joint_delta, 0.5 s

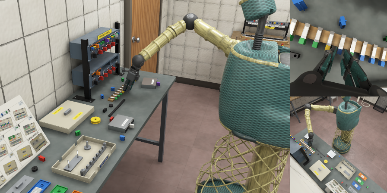R joints 111 30 51 98 -94 -52 69, 851 -119 920, 34 -1 -94, 0 -100 1, 24. Torso joints 670. Base. Camera 83 1638 1851, 30 -83 -46, -93 -35 4

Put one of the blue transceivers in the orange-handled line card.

R487500501498485504508500 T501 B500500500
